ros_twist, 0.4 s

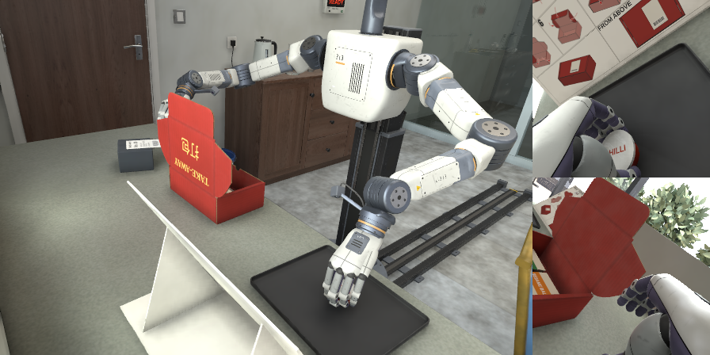R 636 -270 943, 36 34 -87, 64 58 50, 65, tips 15 7 124, 21 86 125, 4 86 125, -13 87 122, -27 89 109. L 641 470 821, 0 1 -100, -99 -17 0, 40, tips 16 -18 124, 21 -71 125, 4 -74 125, -12 -68 122, -27 -69 109. Base. Camera 1162 823 1366, -58 -69 -44, -78 62 6

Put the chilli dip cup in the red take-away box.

right_twist: {linear: {x: 0.000, y: 0.000, z: 0.000}, angular: {x: 0.00, y: 0.00, z: 0.00}}
right_gripper: {position: 0.065}
right_thumb: {thumb_x: 0.000, thumb_y: 0.000, thumb_z: 0.000}
right_index: {index_x: 0.000, index_y: 0.000, index_z: 0.000}
right_middle: {middle_x: 0.000, middle_y: 0.000, middle_z: 0.000}
right_ring: {ring_x: 0.000, ring_y: 0.000, ring_z: 0.000}
right_little: {little_x: 0.000, little_y: 0.000, little_z: 0.000}
left_twist: {linear: {x: -0.016, y: -0.065, z: 0.114}, angular: {x: 0.00, y: 0.00, z: -0.03}}
left_gripper: {position: 0.025}
left_thumb: {thumb_x: 0.000, thumb_y: 0.000, thumb_z: 0.000}
left_index: {index_x: 0.000, index_y: 0.000, index_z: 0.000}
left_middle: {middle_x: 0.001, middle_y: 0.002, middle_z: 0.000}
left_ring: {ring_x: 0.000, ring_y: 0.000, ring_z: 0.000}
left_little: {little_x: 0.000, little_y: 0.000, little_z: 0.000}
cmd_vel: {linear: {x: 0.000, y: 0.000}, angular: {z: 0.000}}
